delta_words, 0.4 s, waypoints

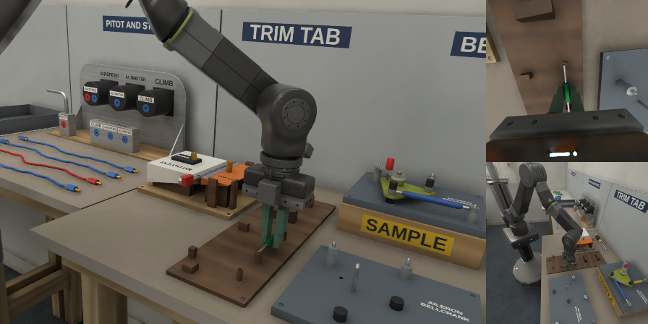R 75 313 599, 0 100 0, 87 0 -50, 13. Base. Camera 345, 2 29 96, 100 -8 0

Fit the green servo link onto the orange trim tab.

R left 11 up 59 away 22 cw 9 close 12 B500500500
